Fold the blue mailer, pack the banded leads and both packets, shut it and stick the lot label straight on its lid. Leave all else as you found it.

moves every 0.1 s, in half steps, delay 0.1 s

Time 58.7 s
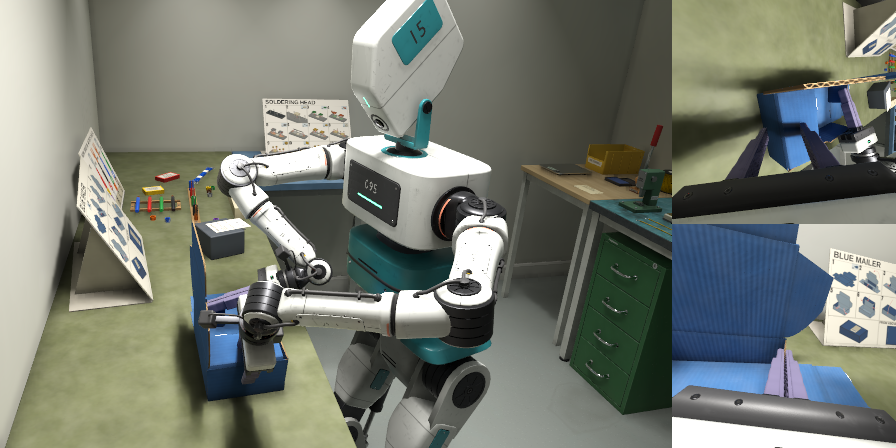C521 R436677542407533485484498599002e446609580 L466673486482582554475443578059e552609434

L494516511477498492500
L497516503480500493500
L497516503477500492500
L498524501472500490500
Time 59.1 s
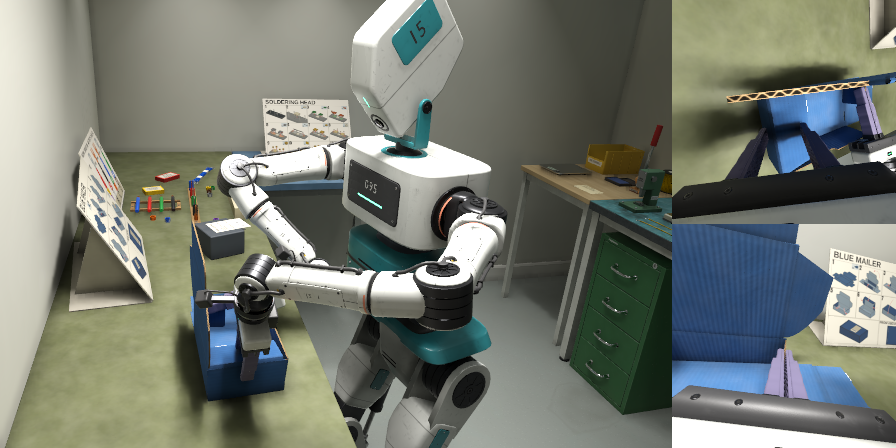C521 R436677542407533485484498599002e446609580 L465675489487591539472459587060e544605436

L500532496468500490500e455472523
L502534488465500488500
L504532483465500488500
L505530476469500489500
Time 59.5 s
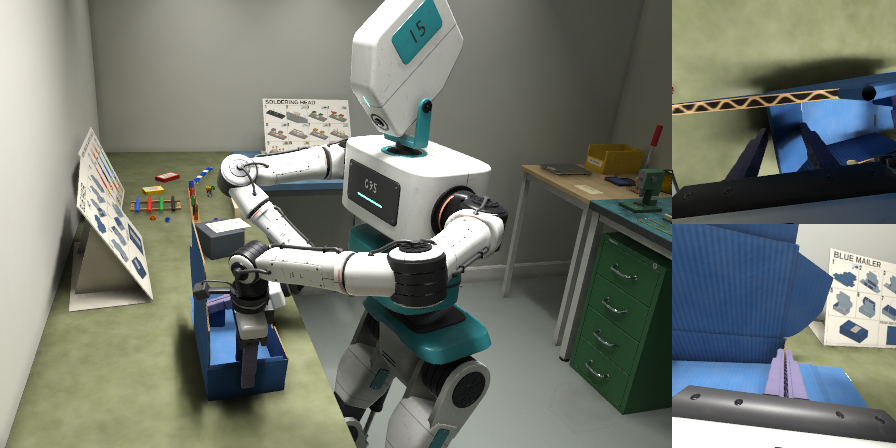C521 R436677542407532485484498599002e446609580 L466681487495599516470484594060e535599441

L506526472475500491500
L503518481485500495500
hold
hold
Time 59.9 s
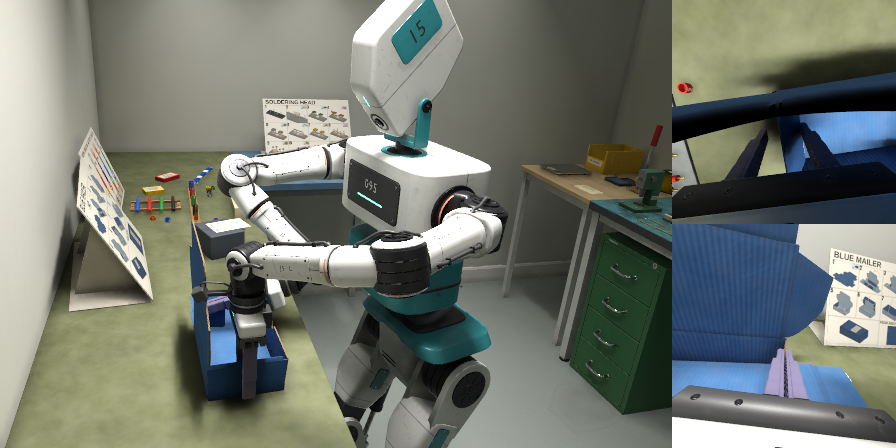C521 R436677542407533485484498599002e446609580 L467685484500600501469499595060e529598445

hold
L499504498498500501460
L499504498500500500460
L499504498499500498460
